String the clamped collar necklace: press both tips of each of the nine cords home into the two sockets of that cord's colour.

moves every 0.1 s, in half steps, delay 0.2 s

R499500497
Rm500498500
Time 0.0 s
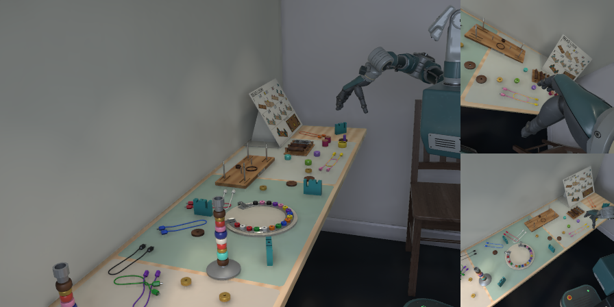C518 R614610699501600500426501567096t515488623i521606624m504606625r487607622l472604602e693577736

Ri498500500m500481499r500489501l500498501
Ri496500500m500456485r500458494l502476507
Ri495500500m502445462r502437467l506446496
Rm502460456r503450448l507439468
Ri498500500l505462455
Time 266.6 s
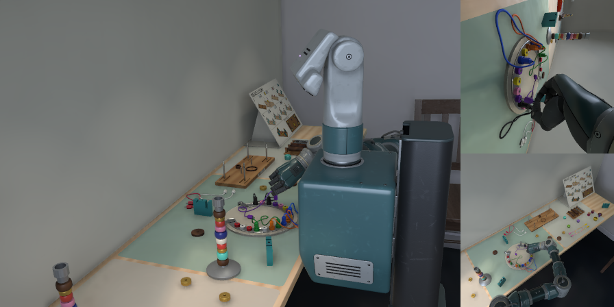C518 R527660616433567533456500410000t517538607i519550608m507544564r490542558l478541552e615607560

R498510499
R502514501
R503516502t502516491i503486490
R504518500t503518489i504484488
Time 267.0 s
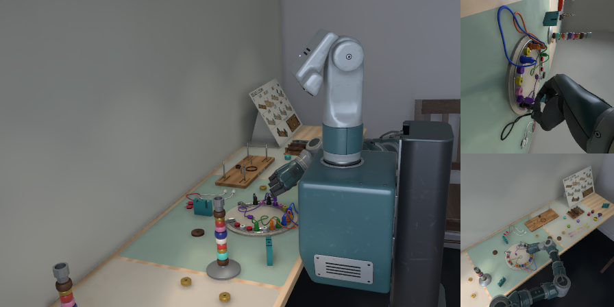C518 R526661616433567533456500410000t517538607i519550608m507545563r490543556l478542551e614607561

Rt503520487i504482486
Rt504522484i505480483
Rt504524482i506479481
Rt504526480i506477479
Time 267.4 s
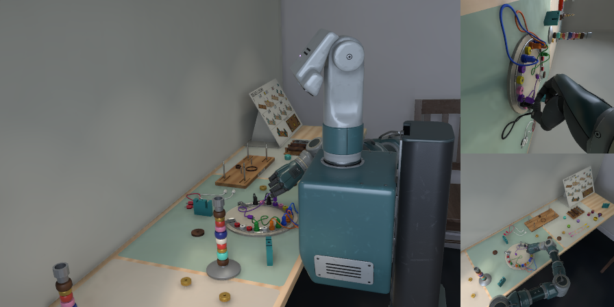C518 R526661617433566533456500410000t517538606i519550607m507545563r490543556l478542551e614608561

Rt504525482i505478481
R502516497
hold
R499508497t504524483i505479482
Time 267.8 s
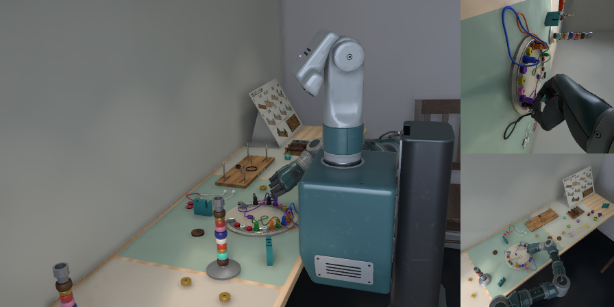C518 R527662617433567533456500410000t518539606i520549606m507545563r490543556l478542551e614608561

R499500497t503520487i504482486m500500499
R499492497t502516491i503485490r500500499
R499484497t502512493i503488492
R498478495t501508496i502492495m500501498r500501498l500501498
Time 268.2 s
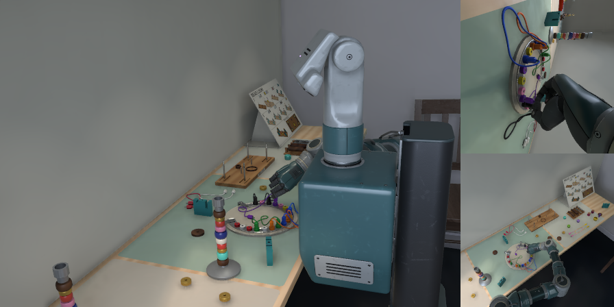C518 R527662617434567533456500410000t517539606i520549607m507545562r490543556l478542551e614608561

R499476493t501504498i501496497
R502480492t501503499i501496498m500500501r500500501l500500501
Rt501504498m500498504r500499503l501499503
R499496497m500498505r500498504l501498504
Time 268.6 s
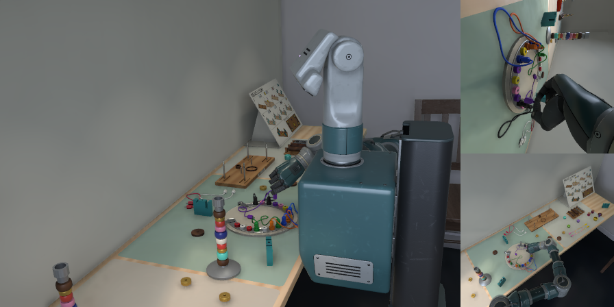C518 R527658616433567533456500410000t517538607i519550608m507546560r490544554l478543549e615607560

Rm500499504r500499504
Rm500500503l501499502
hold
Rr500499501l500500501
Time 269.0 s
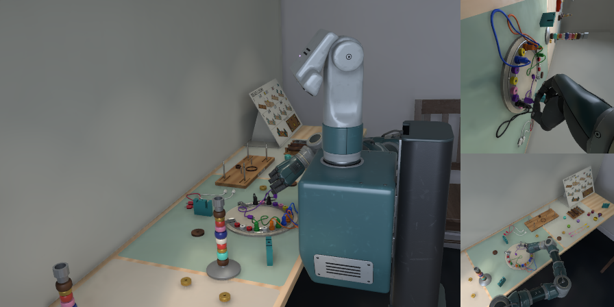C518 R527658616433567533456500410000t517537607i520550608m507544566r490542559l478541553e615607560

Rm500500501
hold
R503504499
R505508498
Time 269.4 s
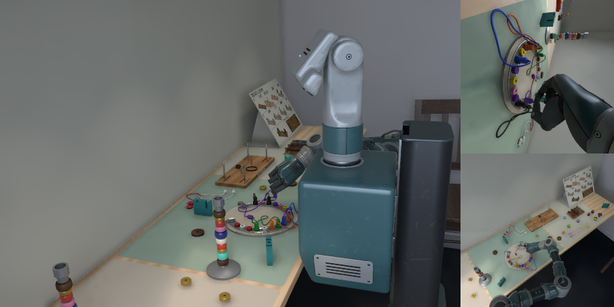C518 R527658616433567533456500410000t517537607i520550608m507544568r490541560l478540554e615607560

R503508499
R499508497
R497506498
R497506498
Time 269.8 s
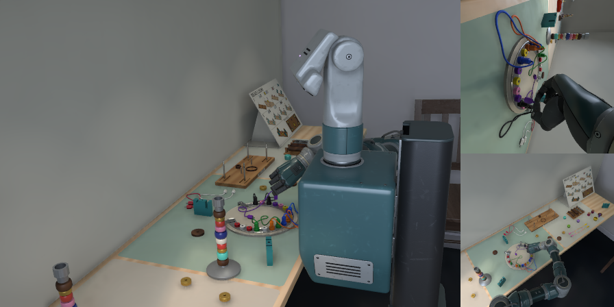C518 R528659616433567533456500410000t517537607i520550608m507544568r490541560l478540554e615607560

R497504498
R497504498
R498502496
hold
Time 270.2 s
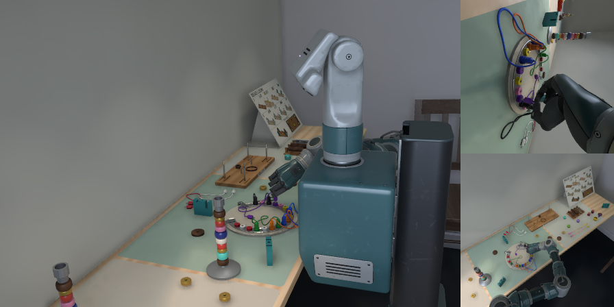C518 R527660616433567533456500410000t517537607i520550608m507544568r490541560l478540554e615607560

hold
hold
R498502499
hold
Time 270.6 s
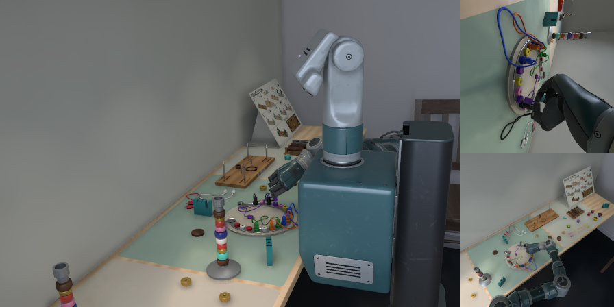C518 R527661616433567533456500410000t517537607i520550608m507544568r490541560l478540554e614607561

R498504499
hold
hold
Rt501506497i501495497m500500499r500501499l501500499
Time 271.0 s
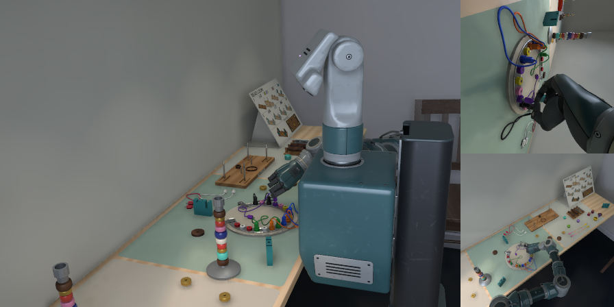C518 R526661616433567533456500410000t517537607i520550608m507544568r490541560l478540554e614607561

Ri501494496m500500498r500501498
Rt501507496m500500497l500501498
Rm500500497r499501497
Rl500501498
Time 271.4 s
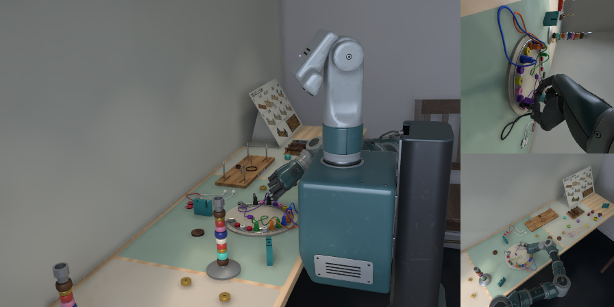C518 R526661616433567533456500410000t518537607i523549608m507544566r490542559l479540554e614607561

Rm500501498
R501506498t500510496i497494496m500501500
R501508498t501518490i499488491m500500501r500500501l501500501
R501512498t503525482i501480483
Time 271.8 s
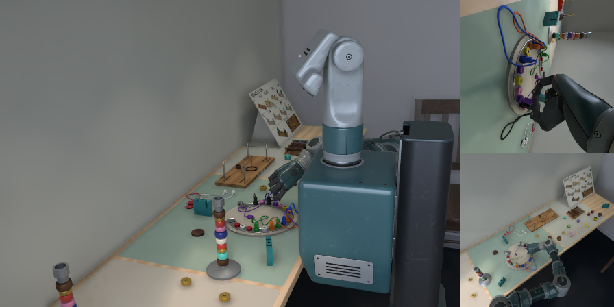C518 R526661616433567533456500410000t519537607i524549607m507545563r490543557l478542551e614607561

R501514498t505526480i505477479r501500500
R503516499t505526480m500500499r500500499l500500499
hold
Rr500501499
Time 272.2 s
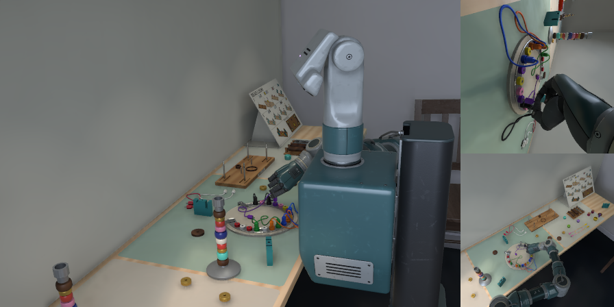C518 R526662616433567533456500410000t517540606i520549607m507544565r490543558l479542552e614608561

Rm500500499r500501499
hold
R503512499
R503520499
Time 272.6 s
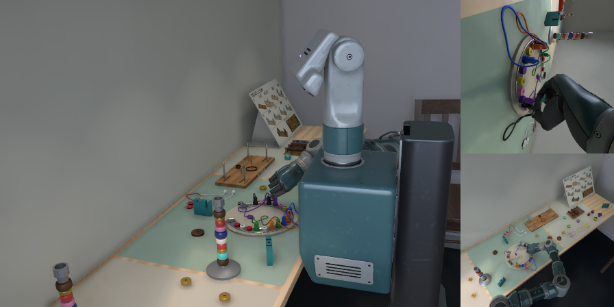C518 R527662616433567533456500410000t517540606i520549607m507545563r490543556l478542551e614608561

R504526500e496514500
R504528500e493522501
R505526498e498518496
R505528498e496514500
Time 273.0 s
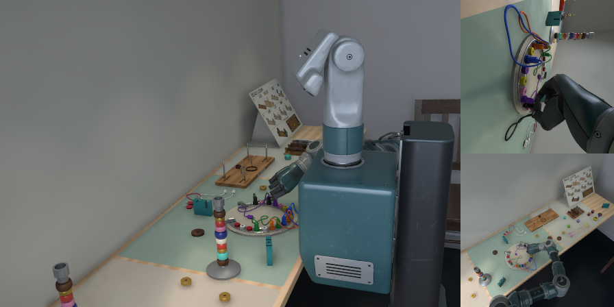C518 R527663616433566533456500410000t517540606i520549607m507545563r490543556l478542551e613609561

hold
hold
hold
R505516498
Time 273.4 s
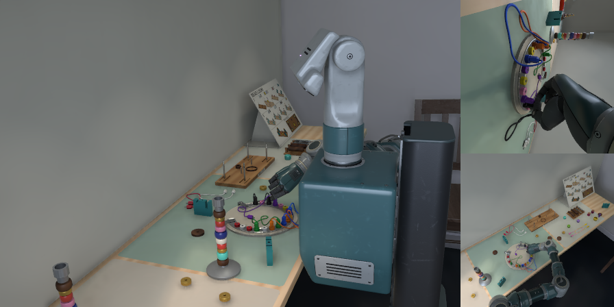C518 R526663616433566533456500410000t517540606i520549607m507545563r490543556l478542551e613611561

R504506498
R502496497
R500490496
R500490496
Rt505524482i506478481
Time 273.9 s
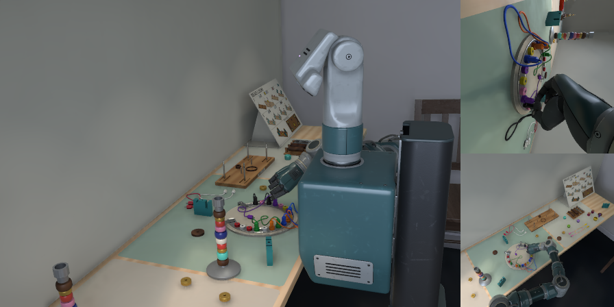C518 R527663617434567533456500410000t517540606i519549607m507545563r490543556l478542551e613610561

Rt504520485i505481484m500501499r500500499l500501499
R499494497t504523483i505479482
Rt505525481i506478479
Rt505526480i506477478
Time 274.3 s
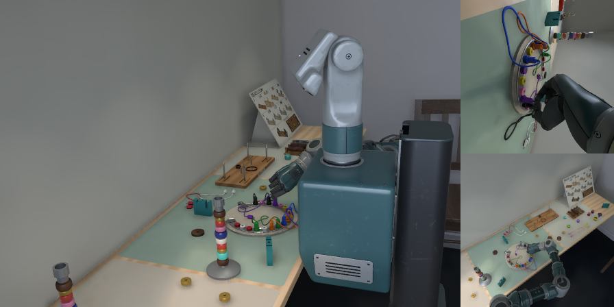C518 R527663616434567533456500410000t517539607i519549608m507545562r490543556l478542551e614610560

Rm500500501l500499501
R502496497t504519487i504485486m500499503r500499502
R502498497t501503495i500501495m500497505r500498506l501498505
Rt501492500i498514499m499499507r500499506l501497506
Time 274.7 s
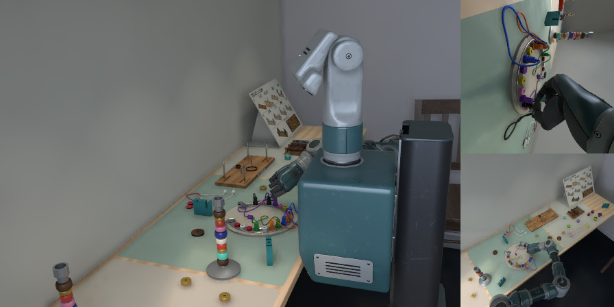C518 R527662616433567533456500410000t517540607i519549608m507545563r490543555l478542551e614610560

Rt501489500i498515500r500498508l501498507
R502490497t500489502i498513502m500500503r500499505
R502482497499500497500t500495500i499505501m500500502r500499503
R496474495498502492500t500499500m500500502r500500501l500500501
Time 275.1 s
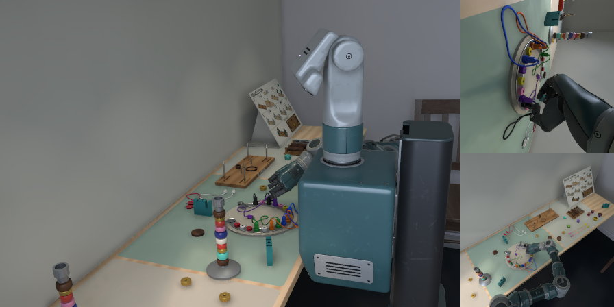C518 R527662616433567533456500410007t518532606i518563607m506544570r490540564l479539558e614610560

R489472491494504485500i500499500m500500504
R478474483488506477500
R468476475481506469500
R456484468475508458500
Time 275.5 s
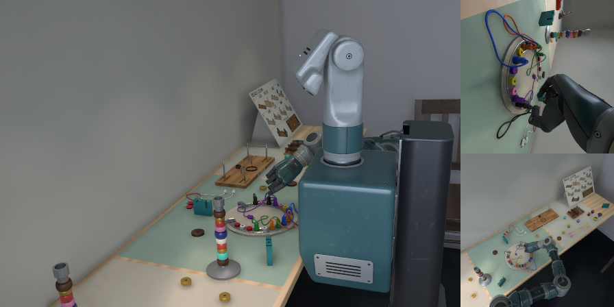C518 R526657615439572532454501411010t518529607i517565608m506543573r490540566l478539559e614608561

R446494462472510452500
R438502456467512449500
R435506452465514448500
R442512456468512452500
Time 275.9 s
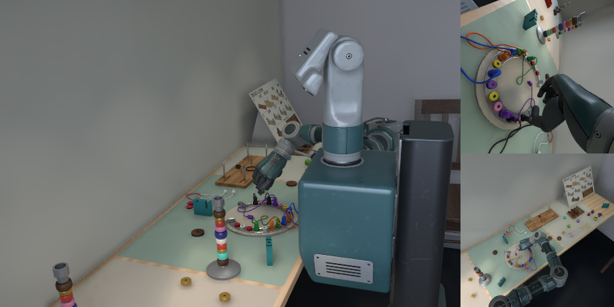C518 R518656608466592521449500414010t518529607i517565608m506543574r490540566l478539559e606599568

R450518463469510457500
R464522470474510465500
R473522478481508473500
R487520486487504483500
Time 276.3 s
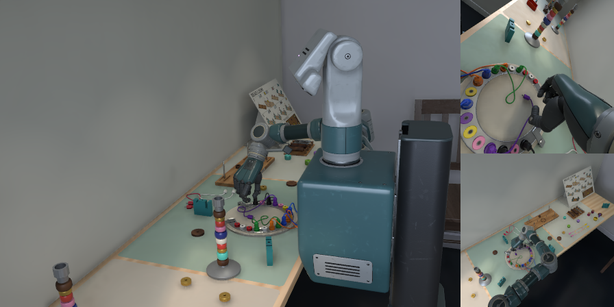C518 R507660599503600498441500419010t518529607i517565608m506543574r490540566l478539559e583592579

R495518493492502491500
R500512496496502495500
hold
R501500498
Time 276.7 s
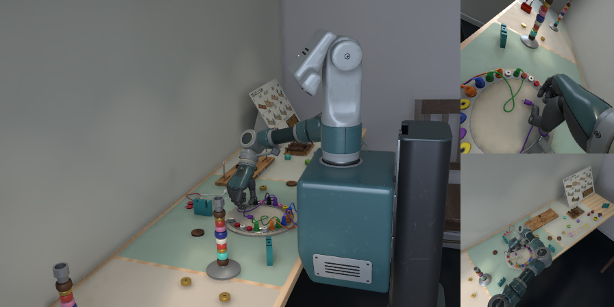C518 R505663597512599491440500420010t518529607i517565608m506543574r490540566l478539559e576592580

hold
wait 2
R497500498496510495500
R494502499492522491500
R493508501488530489500
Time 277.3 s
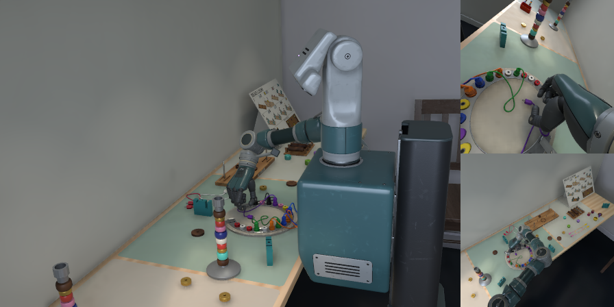C518 R506664597512599491439500421010t518529607i517565608m506543574r490540566l478539559e575592580

R492514502488532489500
R493520501489528491500
R494524499492520493500
R498528499496512495500
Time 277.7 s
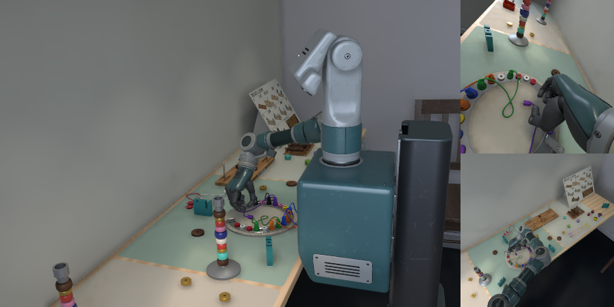C518 R504666598518596479424500435010t518529607i517565608m506543574r490540566l478539559e573593581

R501526498498504499500
R502522497
R500514496
R499506497
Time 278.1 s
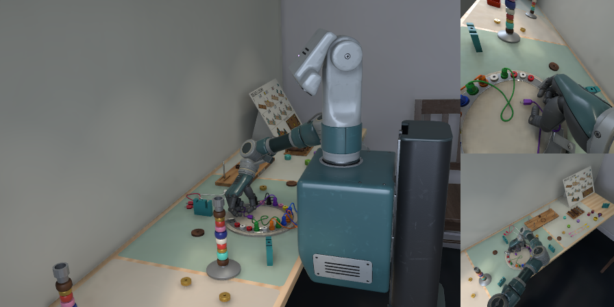C518 R503671598519595475419500441010t518529607i517565608m506543574r490540566l478539559e571594581

R501502498
Rt499501500
R502502497
Rt499502500i500497500
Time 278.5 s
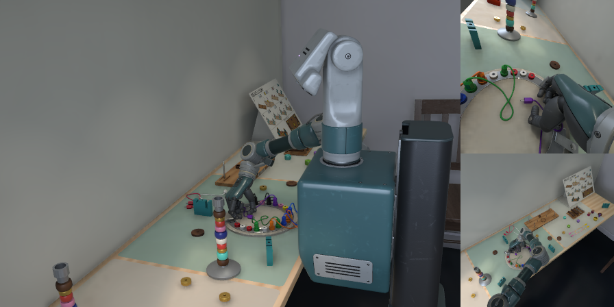C518 R503673598518595475419500441010t518529606i518565607m506543574r490540566l478539559e570594581

Rt499504500i500495500
hold
Rt500503501i501495501
Rt500502501i501495501
Rt500502501i501495500
R505502496t499502500i500495500
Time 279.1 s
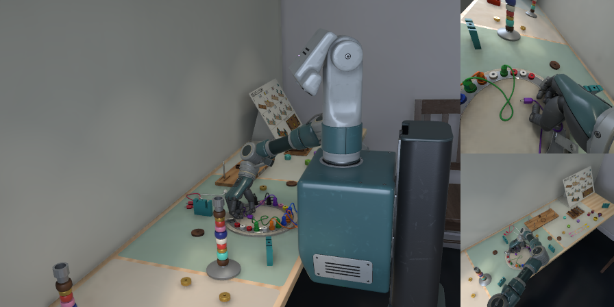C518 R503673598518595475419500441003t518533606i518559608m506543574r490540566l478539559e570594581

Rt499503500i500495500
Ri500496500
Rt500503500i501496499
Rt500503500i501496499
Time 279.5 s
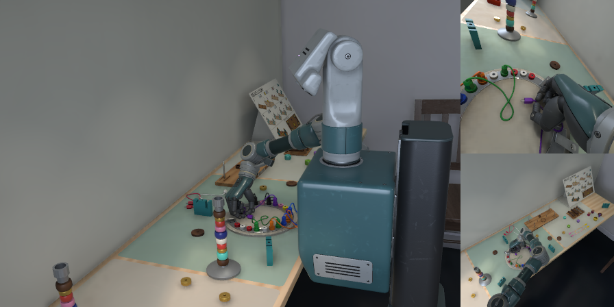C518 R503673597518595475419500441000t518536606i519553608m506543574r490540566l478539559e570594581

Rt500503501i501496499
R502500497t500504501
Rt500503498i500496497
Rt501514492i502487490m500500497r500500498l501501498
Rt503522484i505479482r500500497
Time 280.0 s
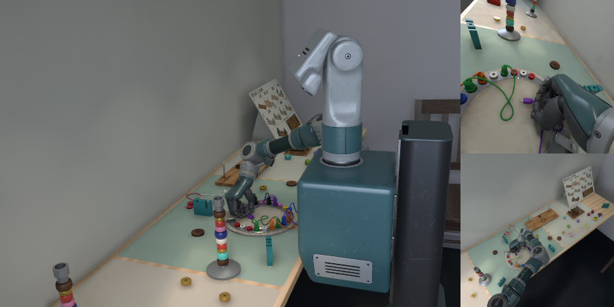C518 R503673598518595475419500441000t518538606i520551608m506543574r490540566l478539559e570594581

Rt504525482i506477480m500500497l501500497
Rm500500497r500500497l500500498
Rm500500497r500500497l500500498
Rm500500497r500500497l500500498
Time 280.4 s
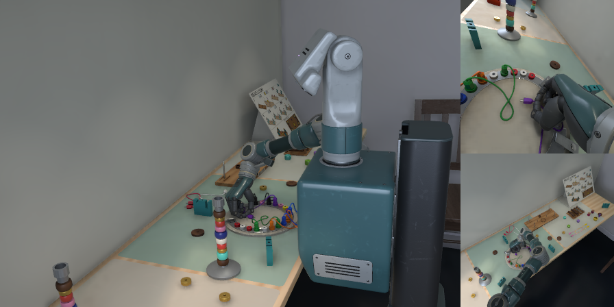C518 R503673598518595475419500441000t518539606i519550607m506544571r490540563l479540557e570594581

Rt504525481i506478479m500500497r500500497l501501498
Rm500500497l501501498
Rm500500497r500501497l500501498
Rm500500497l500500498
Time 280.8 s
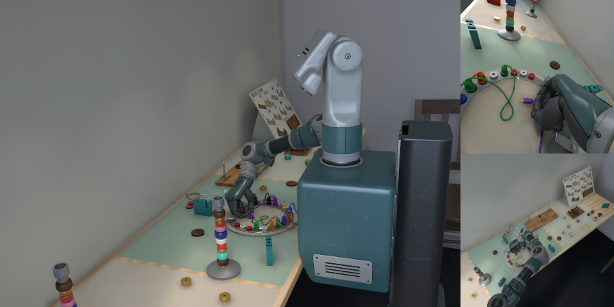C518 R503673598518595475419500441000t518539606i519550608m507544568r490540560l479540554e570594581

Rl500501498
Rm500501498r499501499
Rl500501499
Rr499501499
R502492497502500501500r500502499
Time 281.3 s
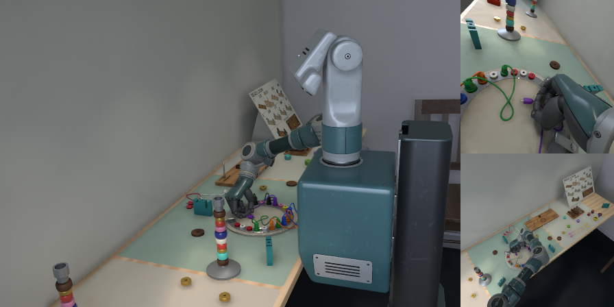C518 R503673598518595475419500441000t518539606i519550608m507544563r490541557l479541551e570594581

R502480497503500502500
R504466500509498505500t503524483i505478481
R507456504511498509500t503520487i505481485m500501499r500501499l500501499
R512452516516494512500t502516490i504485488m500501498r499501498
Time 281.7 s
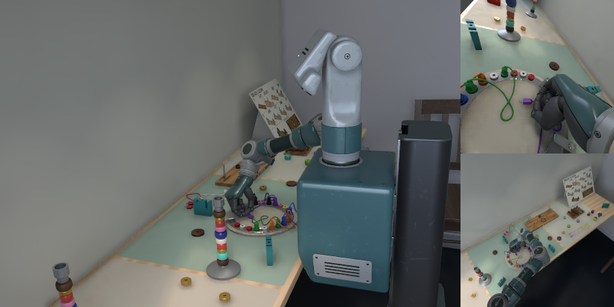C518 R503671598517596477419500441000t518539606i519550608m507545563r490543556l478542551e571594581

R516452528522492517500t501513492i503487490
R524456539528488523500r499500500
R534464542533484528500m500500501r500500501l500499501
R545474542537478532500
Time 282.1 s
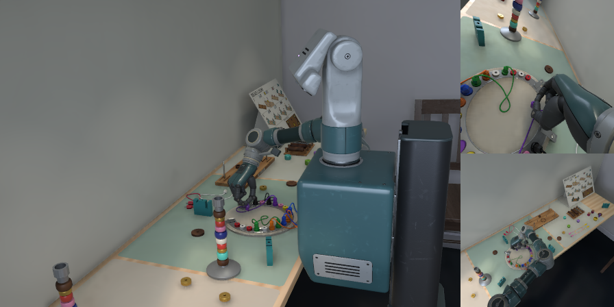C518 R505662603508599490422500437000t518539607i519550608m507546561r489544554l478543550e580593579

R554482538539476536500
R561486523538476538500t501515491i503486489
R564488501537476540500t501514492i503487490e589526452
R565488479535476543500e597536438
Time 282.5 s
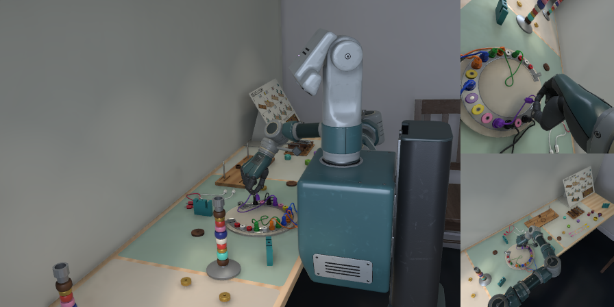C518 R515657613479596518434500424000t518539607i519550608m507546562r490544555l478542551e598594573

R564492465533476544500t501515491i503486489e593542429
R563498458527478538500t502517489i504484487m500499501e581544426
R560504456522480533500t502520487i504482485e565546429
R554508462515484527500t502517489i504484487
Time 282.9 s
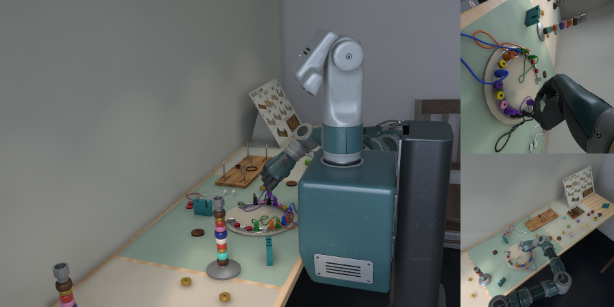C518 R525654609451581531446500416000t518539607i519550608m507546562r490544555l478542551e614600562

R545510470510490519500m500500499
R534512485506494510500t501513492i503487490
R524510495
R513506501
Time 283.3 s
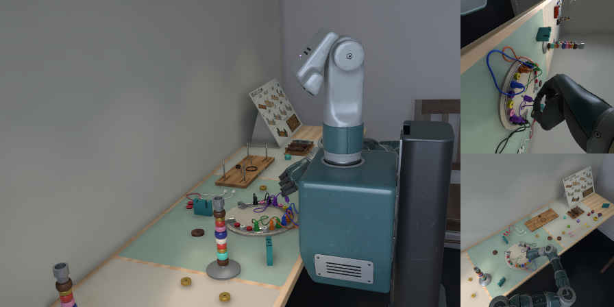C518 R535656602434568533455500411000t518539607i519550608m507545562r490544555l478542551e626608549

R506504501500500500500m500500501
hold
hold
hold
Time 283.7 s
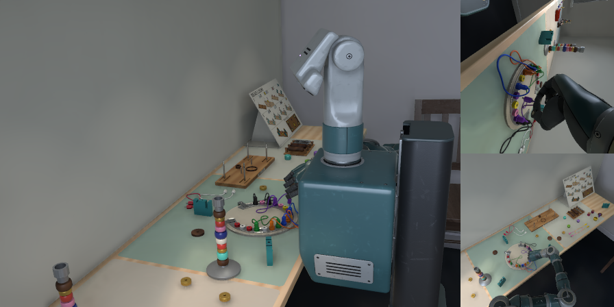C518 R538657603433567533455500411000t518539607i519550608m507545562r490544555l478542551e627610547

hold
hold
hold
R492504493
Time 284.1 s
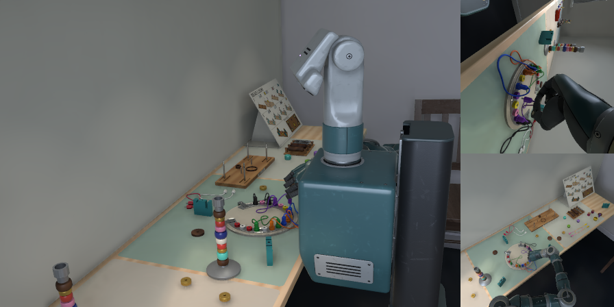C518 R538657603433567533455500411000t518539607i519550608m507545563r490544555l478542551e627610547

R489508491
R491510492
R495508497
R497506498
